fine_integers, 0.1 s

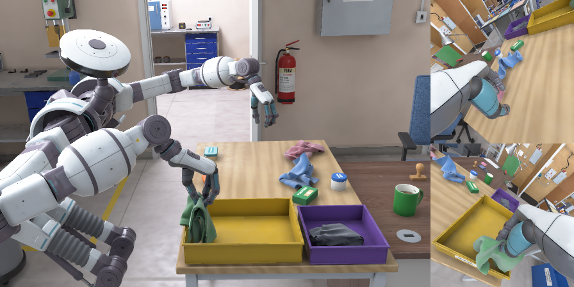R 548 -413 160, 4 0 -100, 100 -1 4, 0, tips 16 42 153, 31 59 154, 6 63 155. L 781 279 156, 0 0 -100, -64 76 0, 41, tips 21 -27 153, 30 -88 155, 6 -88 154. Base. Camera 621 -1490 757, -3 93 -37, 100 2 -3
54782,-41334,15964,22125,21857,446,0,1570,4242,15265,3094,5909,15378,601,6339,15512,78132,27850,15558,-10775,29493,26,4059,2135,-2742,15326,2994,-8841,15485,590,-8840,15443,0,0,0

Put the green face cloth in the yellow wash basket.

54834,-41288,15362,22222,21953,226,0,2487,7107,14227,2817,4158,14531,654,5264,14952,78105,27851,15578,-10775,29495,23,4076,2126,-2726,15311,2997,-8834,15487,593,-8908,15481,-5,2,0
